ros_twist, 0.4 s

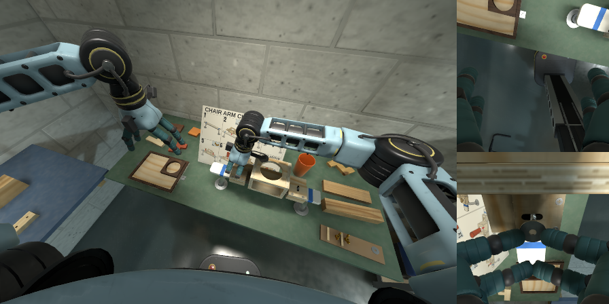R 450 18 194, 3 16 -99, -98 21 0, 12, tips 19 -14 109, 19 14 109, -19 6 108, -19 -7 108. L 388 240 372, 0 0 -100, 0 -100 0, 112, tips 19 66 131, 19 -66 131, -19 -66 131, -19 66 131. Base. Camera 129 9 694, 62 7 -79, 11 -99 0

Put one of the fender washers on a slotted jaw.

right_twist: {linear: {x: 0.000, y: 0.000, z: -0.031}, angular: {x: 0.00, y: 0.00, z: 0.00}}
right_gripper: {position: 0.000}
right_thumb: {thumb_x: 0.000, thumb_y: 0.000, thumb_z: 0.000}
right_index: {index_x: 0.000, index_y: 0.000, index_z: 0.000}
right_middle: {middle_x: 0.000, middle_y: 0.000, middle_z: 0.000}
right_ring: {ring_x: 0.000, ring_y: 0.000, ring_z: 0.000}
left_twist: {linear: {x: 0.000, y: 0.000, z: 0.000}, angular: {x: 0.00, y: 0.00, z: 0.00}}
left_gripper: {position: 0.112}
left_thumb: {thumb_x: 0.000, thumb_y: 0.000, thumb_z: 0.000}
left_index: {index_x: 0.000, index_y: 0.000, index_z: 0.000}
left_middle: {middle_x: 0.000, middle_y: 0.000, middle_z: 0.000}
left_ring: {ring_x: 0.000, ring_y: 0.000, ring_z: 0.000}
cmd_vel: {linear: {x: 0.000, y: 0.000}, angular: {z: 0.000}}
